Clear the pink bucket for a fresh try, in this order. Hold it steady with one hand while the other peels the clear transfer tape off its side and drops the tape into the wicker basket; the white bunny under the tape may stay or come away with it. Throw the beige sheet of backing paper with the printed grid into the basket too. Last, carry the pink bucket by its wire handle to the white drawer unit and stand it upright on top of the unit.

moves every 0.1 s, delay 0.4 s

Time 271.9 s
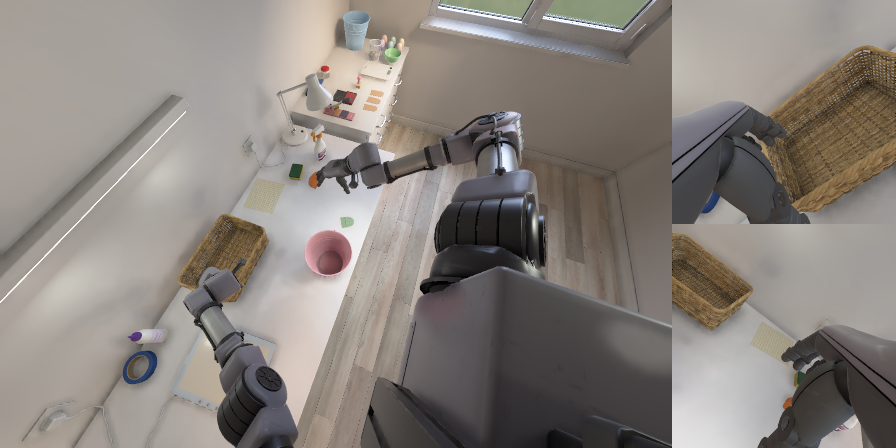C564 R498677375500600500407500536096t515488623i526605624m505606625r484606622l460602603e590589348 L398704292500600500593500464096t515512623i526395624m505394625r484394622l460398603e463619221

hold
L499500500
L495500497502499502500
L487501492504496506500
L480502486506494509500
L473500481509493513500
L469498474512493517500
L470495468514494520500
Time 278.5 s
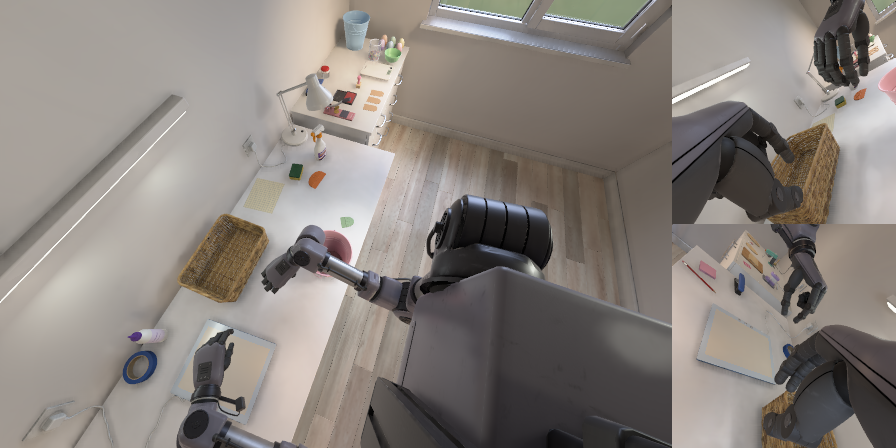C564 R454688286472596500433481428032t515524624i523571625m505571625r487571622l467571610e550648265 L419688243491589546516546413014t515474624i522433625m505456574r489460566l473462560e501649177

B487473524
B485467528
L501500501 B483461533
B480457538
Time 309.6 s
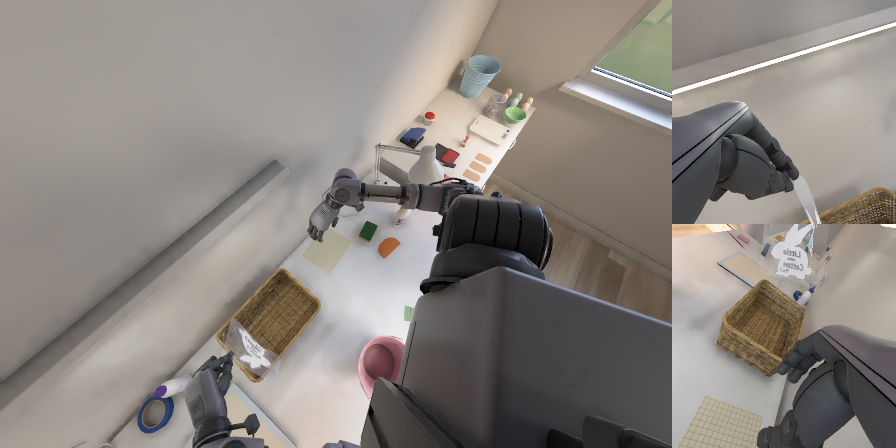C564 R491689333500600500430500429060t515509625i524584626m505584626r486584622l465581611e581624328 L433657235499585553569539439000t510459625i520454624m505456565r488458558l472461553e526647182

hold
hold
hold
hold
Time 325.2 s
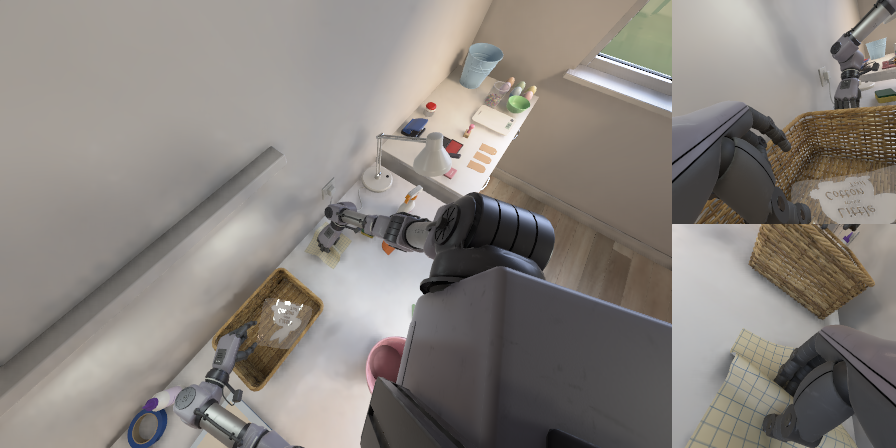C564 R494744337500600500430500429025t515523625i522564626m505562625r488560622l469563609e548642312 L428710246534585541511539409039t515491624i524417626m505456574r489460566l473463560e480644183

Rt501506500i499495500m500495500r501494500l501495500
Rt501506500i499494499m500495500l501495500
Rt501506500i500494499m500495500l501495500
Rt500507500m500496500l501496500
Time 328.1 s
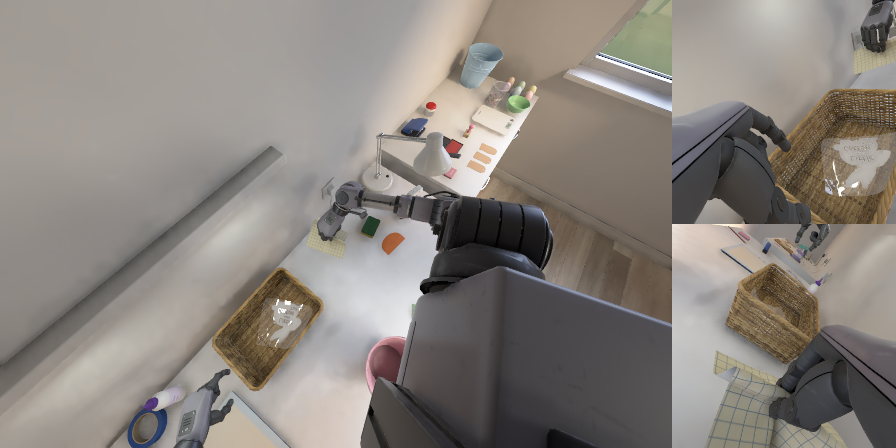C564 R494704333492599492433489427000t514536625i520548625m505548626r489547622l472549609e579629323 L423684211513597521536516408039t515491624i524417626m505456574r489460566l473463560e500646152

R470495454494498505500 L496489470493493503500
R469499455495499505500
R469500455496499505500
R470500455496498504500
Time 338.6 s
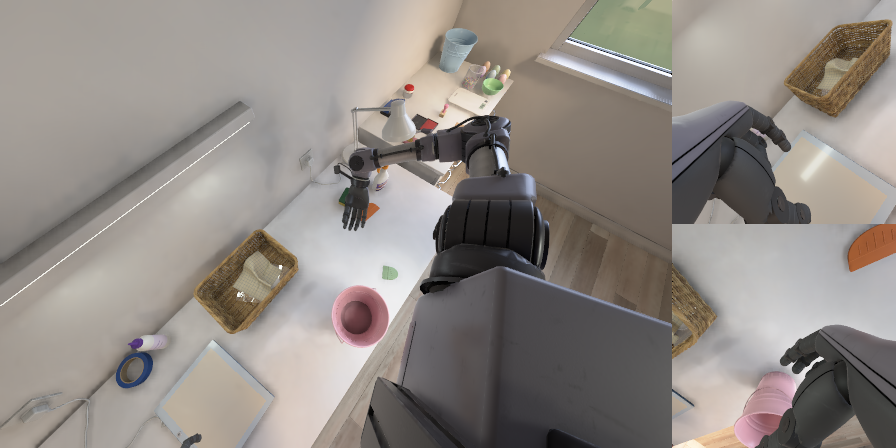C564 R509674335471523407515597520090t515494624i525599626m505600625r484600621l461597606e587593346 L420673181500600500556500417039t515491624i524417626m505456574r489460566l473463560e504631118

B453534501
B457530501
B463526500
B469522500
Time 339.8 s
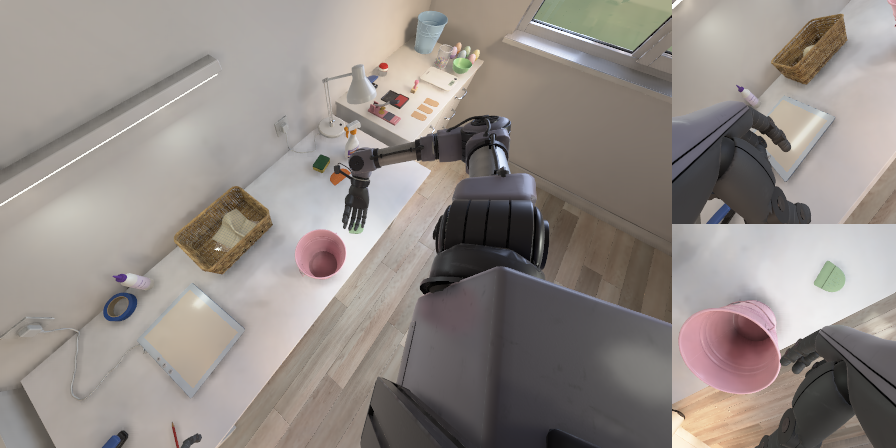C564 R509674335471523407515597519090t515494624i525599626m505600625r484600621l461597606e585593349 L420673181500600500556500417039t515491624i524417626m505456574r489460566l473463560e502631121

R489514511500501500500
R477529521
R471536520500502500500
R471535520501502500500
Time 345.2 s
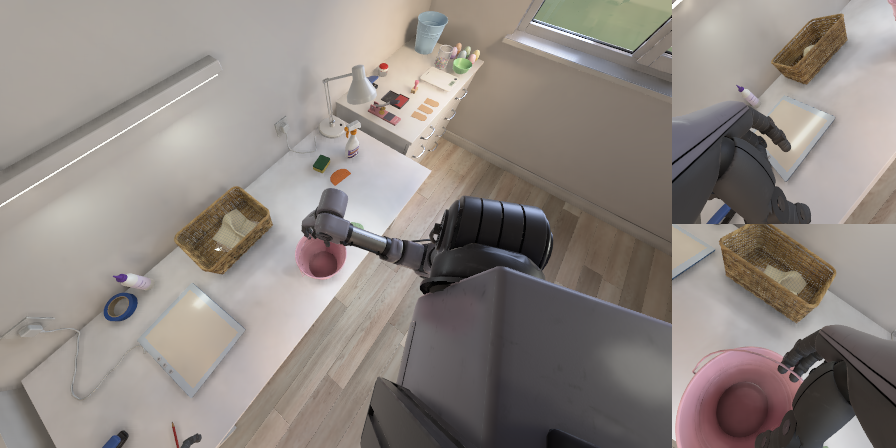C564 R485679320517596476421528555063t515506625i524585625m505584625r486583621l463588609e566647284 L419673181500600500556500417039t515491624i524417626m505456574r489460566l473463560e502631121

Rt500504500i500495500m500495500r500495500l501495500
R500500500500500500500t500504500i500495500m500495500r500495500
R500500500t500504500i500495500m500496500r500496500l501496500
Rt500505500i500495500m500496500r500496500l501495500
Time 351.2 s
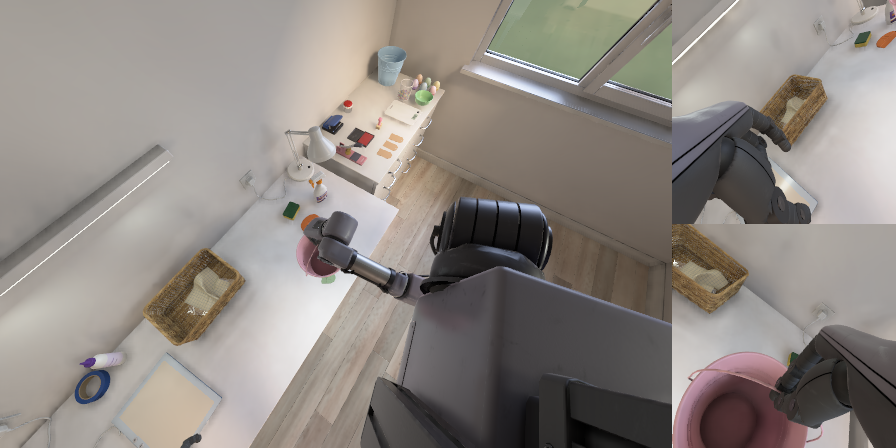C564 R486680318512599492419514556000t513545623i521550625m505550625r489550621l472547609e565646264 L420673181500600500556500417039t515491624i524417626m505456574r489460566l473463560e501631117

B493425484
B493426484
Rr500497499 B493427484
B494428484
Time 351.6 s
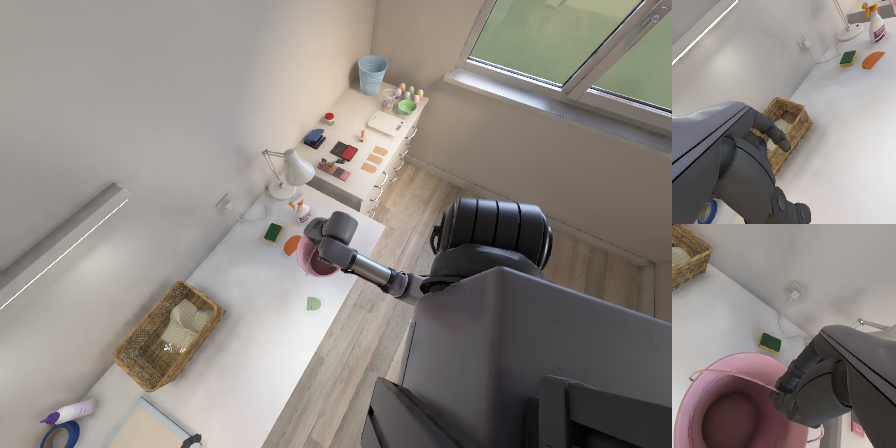C564 R485680317511599492419514556000t513545623i521550625m505550625r489550621l472547609e565646264 L419672181500600500556500417039t515491624i524417626m505456574r489460566l473463560e501631117

B494428484
B494432485
B493434486
B494436486
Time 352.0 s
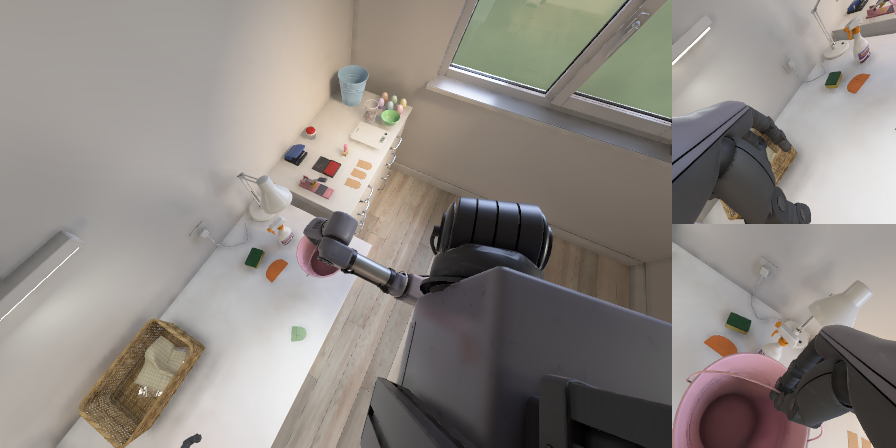C565 R485680317511599492419514556000t513545623i521550625m505550625r489550622l472547609e565646264 L419672181500600500556500417039t515491624i524417626m505456574r489460566l473463560e501631117

B494438486
B495441487
B495447489
B496450489
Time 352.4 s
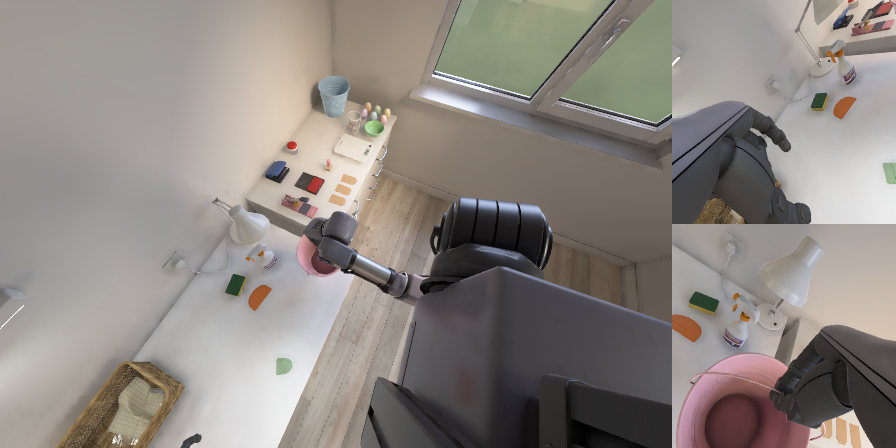C564 R485680317511599492419514556000t513545623i521549625m505550625r489549622l472547609e565646264 L419673181500600500556500417039t515491624i524417626m505456574r489460566l473463560e501631117

B496455490
B497461491
B497465492
B497470494
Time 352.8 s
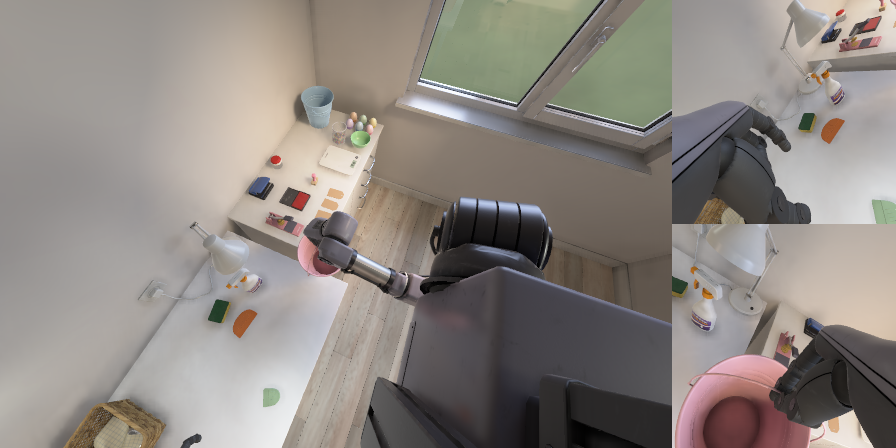C564 R485680318512599492419514556000t513545623i521549625m505550625r489549622l472547609e567646267 L420673181500600500556500417039t515491624i524417626m505456574r489460566l473463560e502631121

B498475495
B499482496
B499488497
B499493499
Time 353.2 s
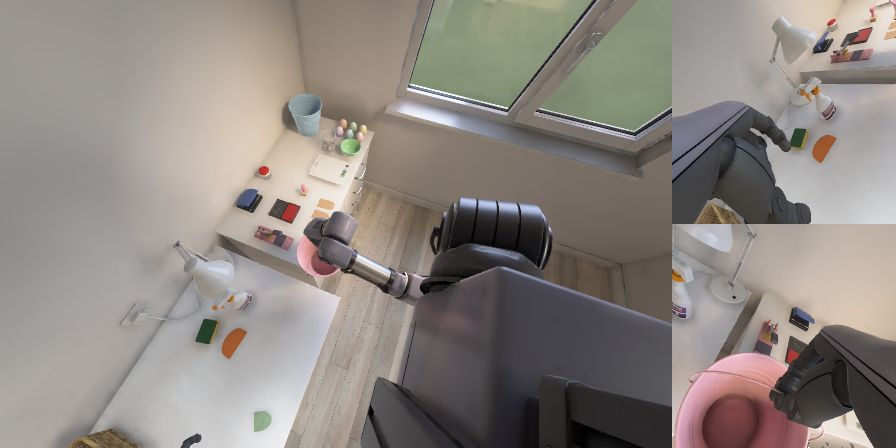C564 R485680318511599492419514556000t513545623i521549625m505550625r489549622l472547609e566646266 L419673181500600500556500417039t515491624i524417626m505456574r489460566l473463560e501631119

hold
Ri498481491
hold
hold
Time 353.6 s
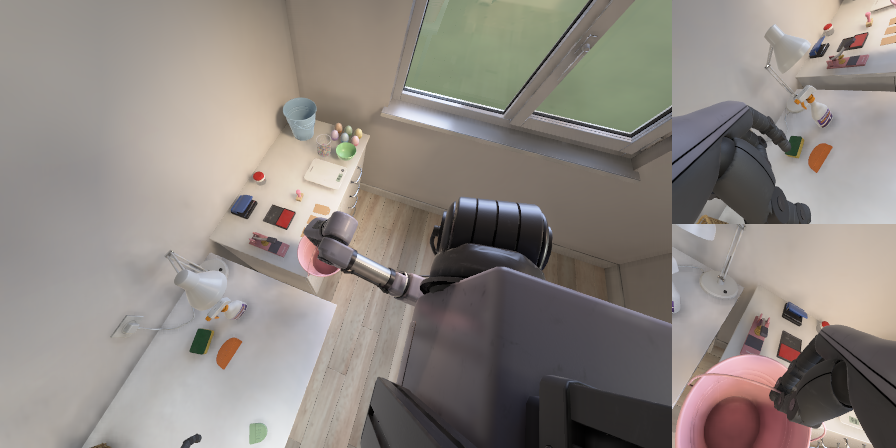C564 R485680318512599492419514556000t513545623i521549625m505550625r489549622l472547609e567646267 L419673181500600500556500417039t515491624i524417626m505456574r489460566l473463560e502631120

hold
R498499501
R496499501
R493499502
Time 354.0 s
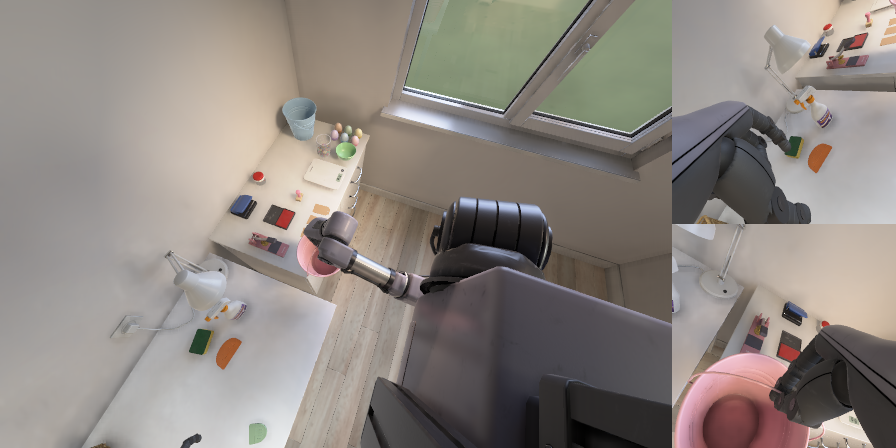C564 R485680317512599492419514556000t513545623i521549625m505550625r489549622l472547609e567646267 L419673181500600500556500417039t515491624i524417626m505456574r489460566l473463560e502631121

R490500503
R487502505
R483505506
R479507507
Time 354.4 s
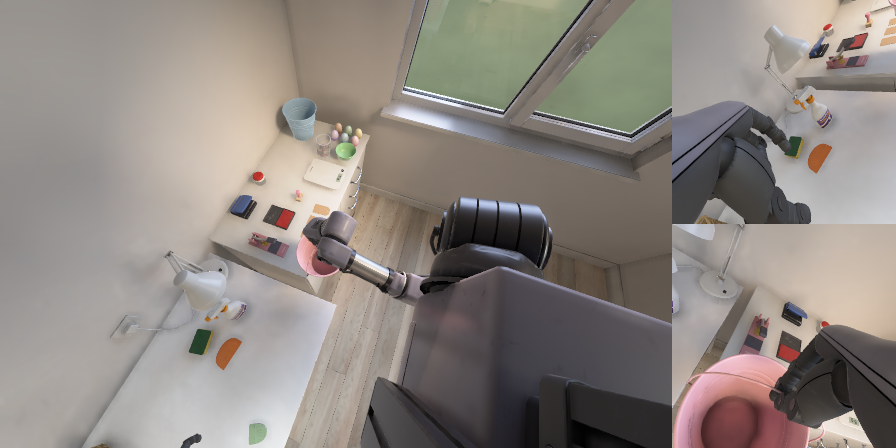C564 R484680318511599492419514556000t513545623i521549625m505550625r489549622l472547609e565647267 L420673181500600500556500417039t515491624i524417626m505456574r489460566l473463560e502631121

R476506508
R473507509
R471507510
R472507509
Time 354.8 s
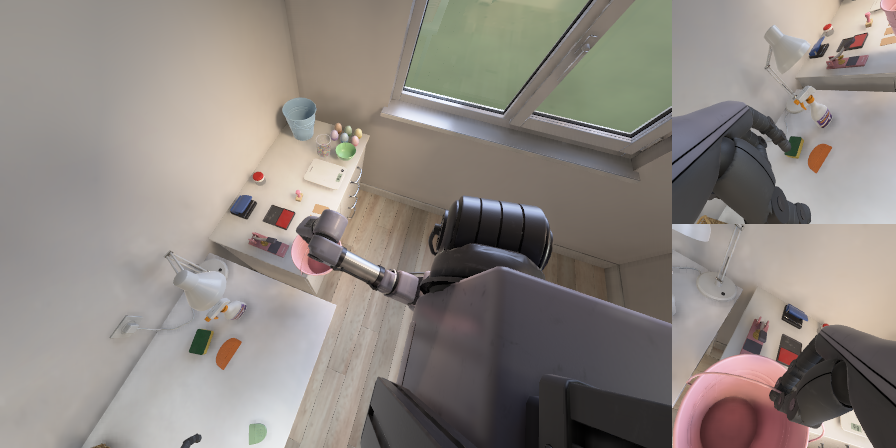C564 R478681320512599492419514556000t513545623i521549625m505550625r489549622l472547609e560648269 L419673181500600500556500417039t515491624i524417626m505456574r489460566l473463560e502631121

R474506508
R478506507
R481507506
R485507505
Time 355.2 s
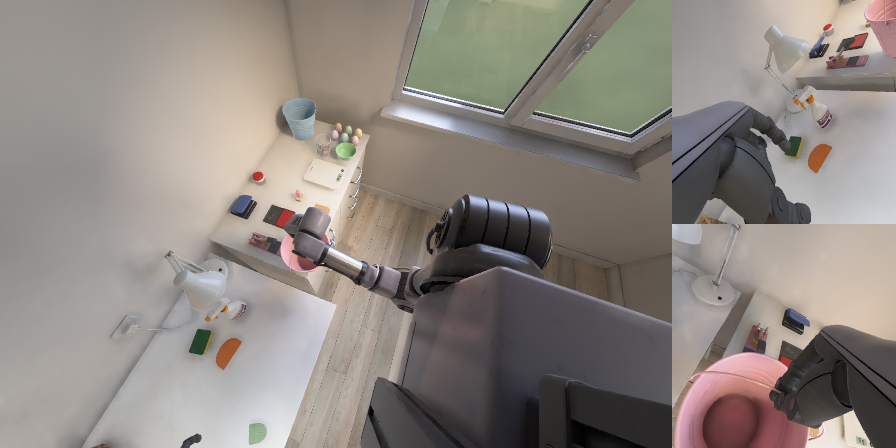C564 R466685324512599492419514556000t513545623i521549625m505550625r489549622l472547609e550649273 L420673181500600500556500417039t515491624i524417626m505456574r489460566l473463560e502631121

R489506504
R493506503
R495507502
R497508501
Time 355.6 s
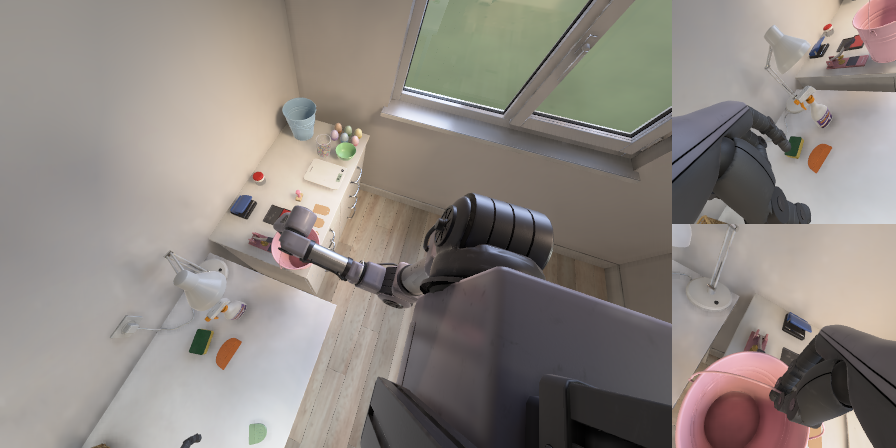C564 R456689327512599492419514556000t513545623i521549625m505550625r489549622l472547609e539649276 L419673181500600500556500417039t515491624i524417626m505456574r489460566l473463560e502631121

R499509500
R500509500
R501509500
R500509500
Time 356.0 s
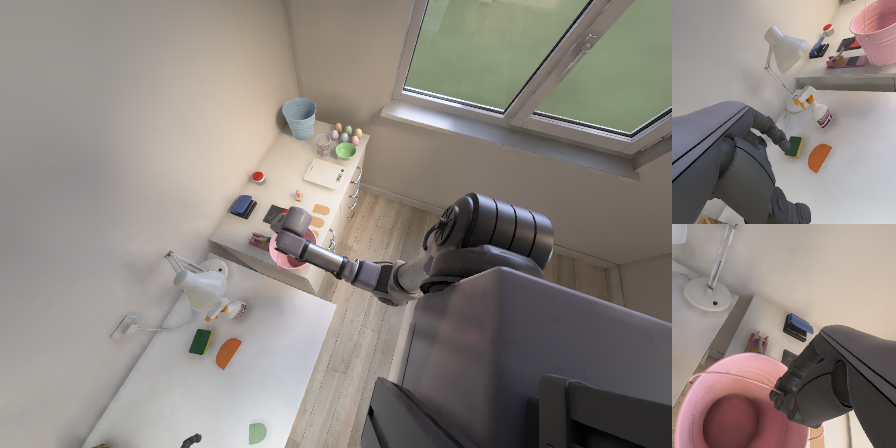C564 R454692328512599492419514556000t513545623i521549625m505550625r489549622l472547609e538648277 L419673181500600500556500417039t515491624i524417626m505456574r489460566l473463560e502631121

R500509500
hold
hold
hold
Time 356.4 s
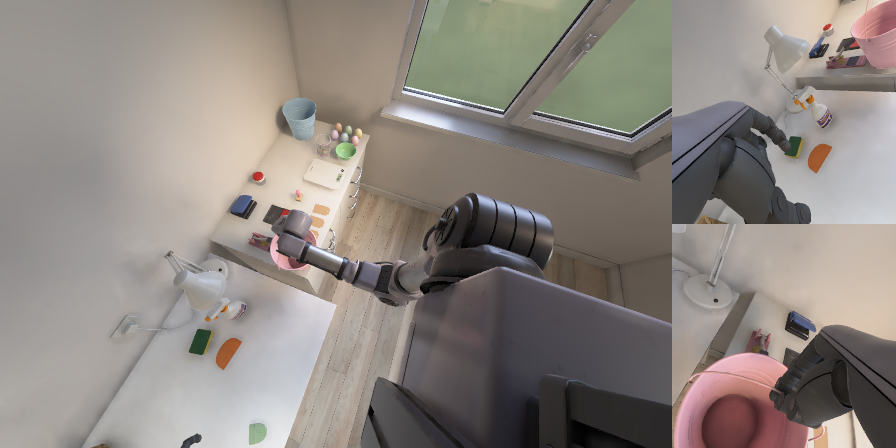C564 R454696328512599492419514556000t513545623i521549625m505550625r489549622l472547609e538648277 L420673181500600500556500417039t515491624i524417626m505456574r489460566l473463560e502631121

R506503496t503514494i499490496m500496498r500499500
R511503492t500499500i500501500m500499500r500501500
R514504490m500501500l500501500
R513504491r500502500l500501500
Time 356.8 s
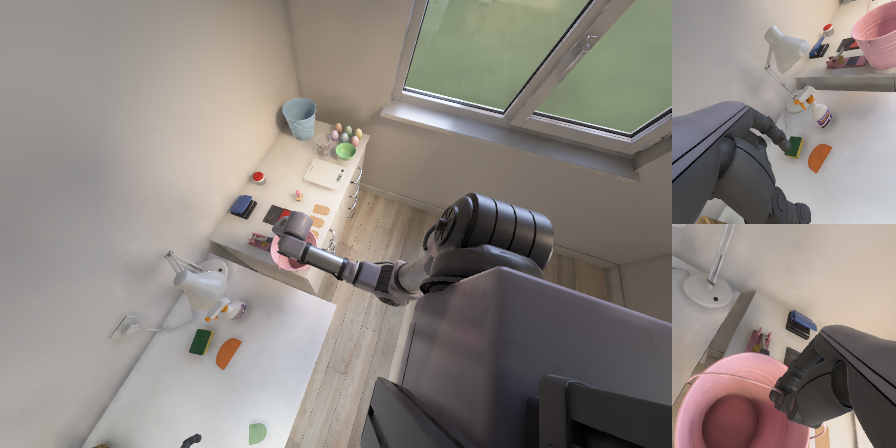C564 R454697328511599492419514556000t513546622i521549625m505550625r489549621l472547609e538648277 L419673181500600500556500417039t515491624i524417626m505456574r489460566l473463560e502631121

R513504491t500499500i500500499m500501500l500502500
R512502491i500501500m500501500r500502500l500502500
R511493492t501493501i501507500m500506500r499508500l499506500
R510482493t501488501i501511501m500509500r499510500l497516502
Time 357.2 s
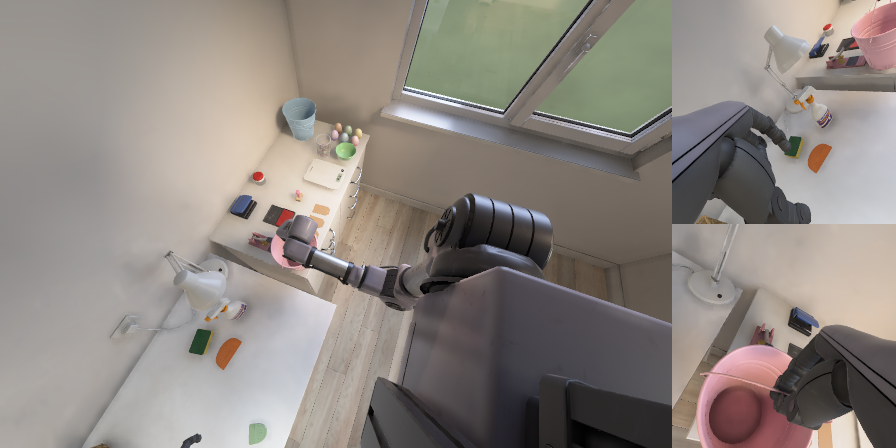C564 R459699324512599492419514556000t513544623i521551626m505552625r489550621l472547609e543649273 L419673181500600500556500417039t515491624i524417626m505456574r489460566l473463560e502631121

R510476495t501485501i501512500m500510500r499509500l497513501
R511474499t501485501i501511500m500512500r499511499l497514500
R512472510t501486501i501510499m500512500r499510500l497512499
R513469522t501487501i501511500m500512500r499510500l498511500
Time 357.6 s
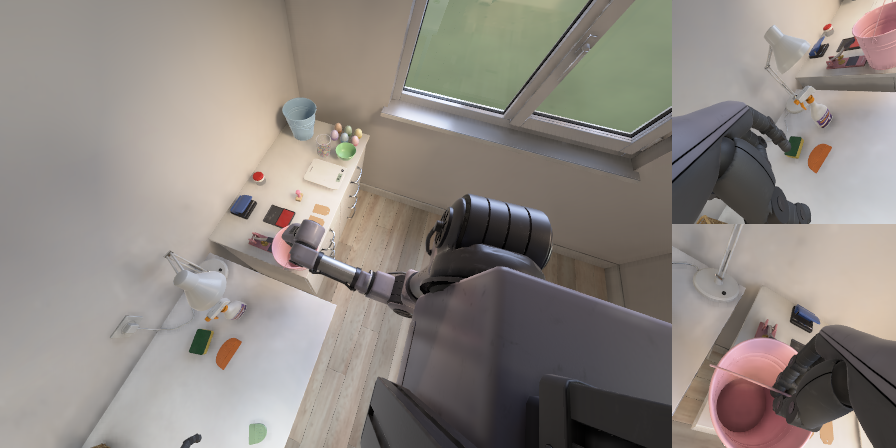C564 R464697321511599492419514557000t513540623i521555626m505555625r488555622l471551609e547649270 L419673181500600500556500417039t515491624i524417626m505456574r489460566l473463560e502631121

R513470529t500488500i501511500m500511500r499511500l497512500
R512472529t500488500i501511500m500511500r499512500l498509500
R507482519t500490500i501510500m500510500r499512500l498508500
Rt500495500l499505500
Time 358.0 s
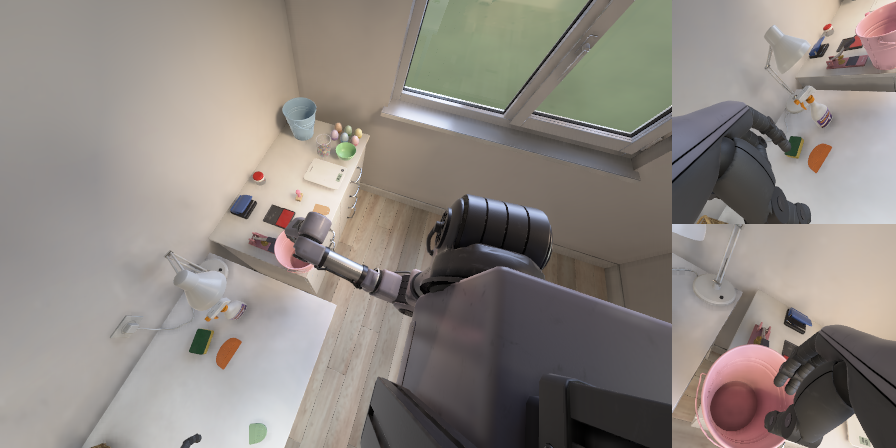C564 R470684324511599492419514557035t515521625i523571625m505571625r487569621l467571609e552649274 L419673181500600500556500417039t515491624i524417626m505456574r489460566l473463560e502631121

Rl499504500
R500501500l499503500
hold
hold
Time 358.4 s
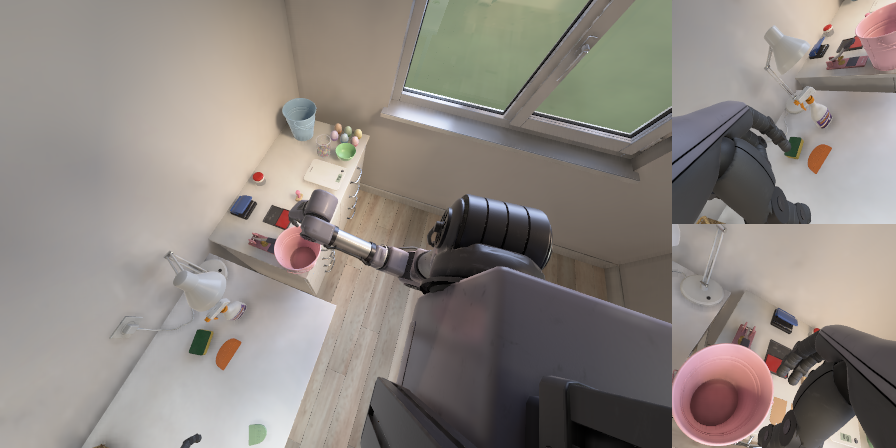C564 R473676332511599492419514556058t515509625i524582626m505582625r486582622l465581609e556648287 L420673182500600500556500417039t515491624i524417626m505456574r489460566l473463560e502631120

hold
hold
hold
hold
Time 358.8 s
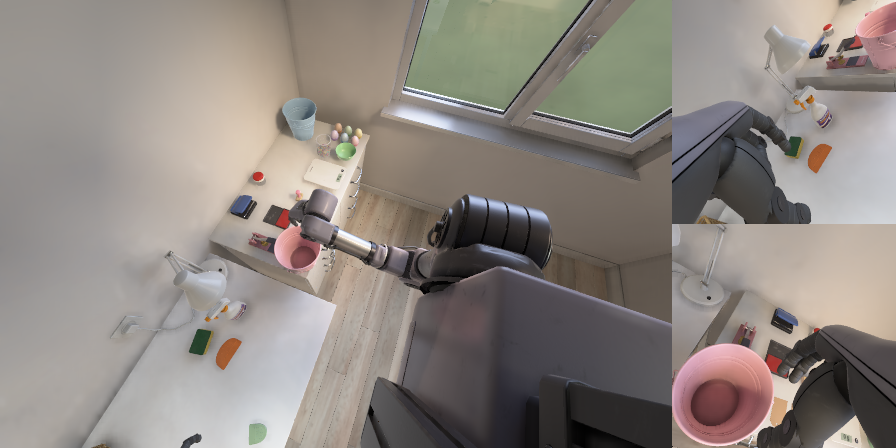C564 R473676332512599492419514556060t515509625i524584626m505584625r486584622l464584609e556648287 L419673181500600500556500417039t515491624i524417626m505456574r489460566l473463560e502631121

hold
hold
hold
hold
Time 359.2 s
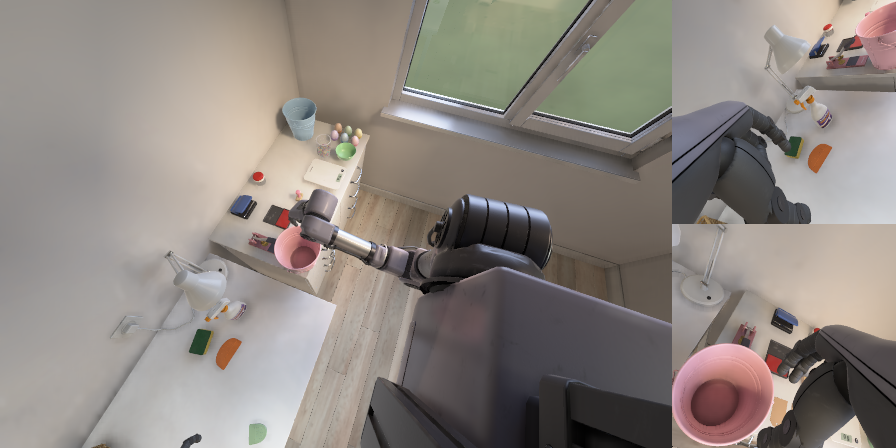C564 R473676332512599492419514556060t515509625i524584626m505584625r486584622l464585609e556648287 L419673181500600500556500417039t515491624i524417626m505456574r489460566l473463560e502631121

hold
hold
hold
hold
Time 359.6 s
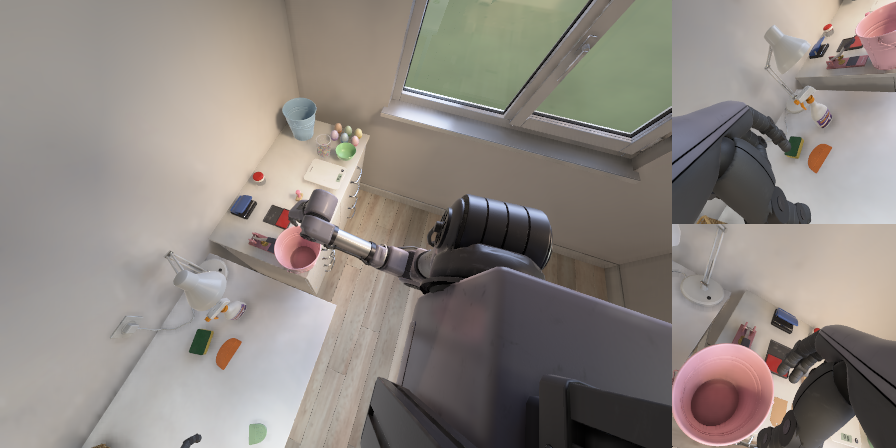C564 R473676332512599492419514556060t515509625i524584626m505584625r486584622l464585609e556648287 L419673181500600500556500417039t515491624i524417626m505456574r489460566l473463560e502631121

done
